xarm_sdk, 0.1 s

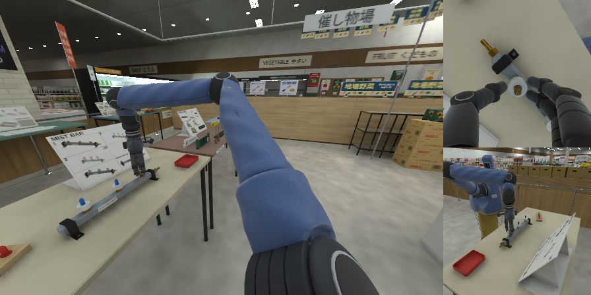R 831 -410 91, 1 0 -100, -87 50 -1, 38, tips 0 -31 177, 15 29 178, -15 30 178. Camera 108 -83 466, 52 -78 -35, -83 -56 0
arm.set_servo_cartesian([830.8, -409.8, 90.7, -179.7, 0.2, -119.9])
arm.set_gripper_position(213)
arm.move_thumb(0.0, -31.2, 176.8)
arm.move_index(15.2, 29.2, 178.2)
arm.move_middle(-15.2, 29.8, 178.4)

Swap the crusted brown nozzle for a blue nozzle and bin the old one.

arm.set_servo_cartesian([830.5, -410.6, 89.9, -180.3, 0.4, -143.9])
arm.set_gripper_position(214)
arm.move_thumb(0.0, -31.3, 176.7)
arm.move_index(15.2, 29.3, 178.1)
arm.move_middle(-15.2, 29.5, 178.4)
